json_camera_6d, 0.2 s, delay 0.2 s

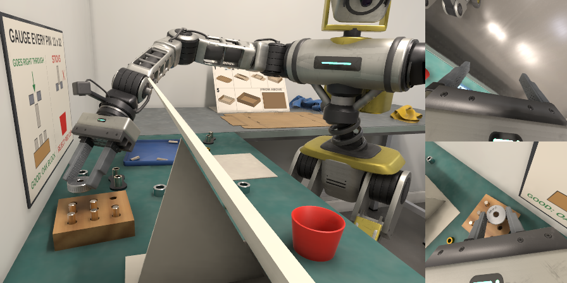R -228 64 526, -29 85 -43, -92 -13 37, 42. L 501 57 345, -3 96 28, 71 22 -67, 110. Base. Camera 1096, 3 -96 -28
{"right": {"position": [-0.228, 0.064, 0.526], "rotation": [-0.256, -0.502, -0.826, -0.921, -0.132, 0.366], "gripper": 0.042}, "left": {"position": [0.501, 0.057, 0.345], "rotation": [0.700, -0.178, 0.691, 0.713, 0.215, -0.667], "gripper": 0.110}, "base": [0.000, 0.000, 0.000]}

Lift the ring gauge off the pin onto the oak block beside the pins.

{"right": {"position": [-0.249, 0.083, 0.541], "rotation": [-0.256, -0.503, -0.825, -0.921, -0.134, 0.367], "gripper": 0.032}, "left": {"position": [0.501, 0.057, 0.345], "rotation": [0.700, -0.178, 0.691, 0.713, 0.215, -0.667], "gripper": 0.110}, "base": [0.000, 0.000, 0.000]}
